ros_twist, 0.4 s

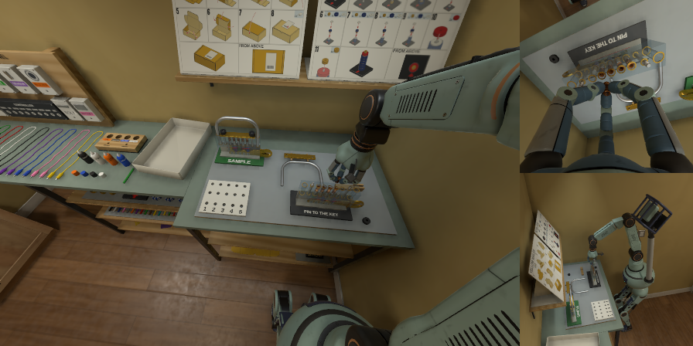R 396 -8 207, 1 1 -100, 77 64 1, 7, tips 0 -11 146, 10 6 146, -10 5 146. Base. Camera 47 217 665, 60 6 -80, 10 -100 0

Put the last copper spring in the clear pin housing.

twist: {linear: {x: -0.015, y: -0.057, z: -0.041}, angular: {x: 0.00, y: 0.00, z: -0.04}}
gripper: {position: 0.000}
thumb: {thumb_x: 0.000, thumb_y: 0.000, thumb_z: 0.000}
index: {index_x: 0.000, index_y: 0.000, index_z: 0.000}
middle: {middle_x: 0.000, middle_y: 0.000, middle_z: 0.000}
cmd_vel: {linear: {x: 0.000, y: 0.000}, angular: {z: 0.000}}
